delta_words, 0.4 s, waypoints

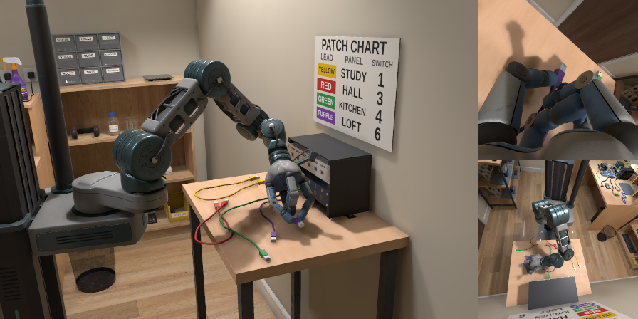R 124 476 1006, 14 65 -75, -98 0 -18, 8, tips 0 -15 154, -15 0 130, 0 12 158, 23 0 97. Base. Camera 1372, -1 30 95, 100 4 0

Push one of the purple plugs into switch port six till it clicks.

R right 3 up 7 away 23 tipnear 2 ccw 23 tipleft 3 close 8t500507496i497500497m500485491r501500501 B500500500
